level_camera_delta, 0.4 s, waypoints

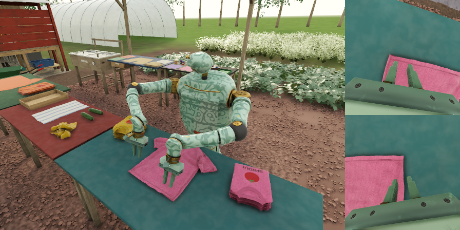R -219 698 813, -13 98 -16, -90 -4 44, 25. L -35 707 611, -19 95 -26, -83 -1 56, 26. Base. Camera 786, -1 48 88, 100 2 0

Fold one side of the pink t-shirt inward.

R542491572512468497510 L465493527493492505508 B500500500
